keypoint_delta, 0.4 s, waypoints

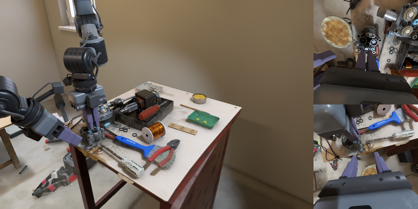R -242 348 460, 38 81 45, 76 0 -65, 50. L -204 364 545, 4 100 -3, 72 0 70, 9. Base. Camera 440, 0 47 88, 100 -1 0

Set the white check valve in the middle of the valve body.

R501501501500498502500498502 L471510535529492456542491468 B500500500
